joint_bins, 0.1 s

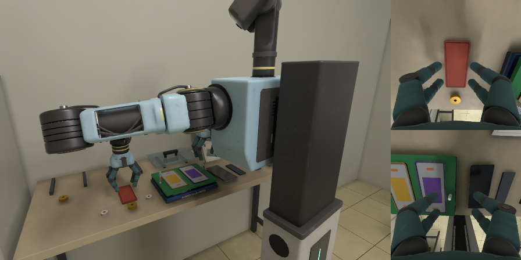R joints 79 23 -87 121 -101 93 12, 324 -10 916, 2 1 -100, -9 -100 -2, 62, tips 19 -39 131, 19 39 131, -19 39 131, -19 -39 131. L joints 77 73 -94 113 -100 76 -55, 417 320 845, 0 0 -100, -10 -99 0, 49, tips 19 33 131, 19 -33 131, -19 -33 131, -19 32 131. Torso joints 682. Base. Camera -348 529 1267, 78 -56 -27, -59 -81 -1

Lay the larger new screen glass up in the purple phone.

123 140 122 134 120 123 121 142 128 128 128 128 128 128 128 128 128 128 128 128 128 128 128 128 128 128 128 113 128 128 128 128 128 128 128 128 128 128 128 128 128 128 128 128
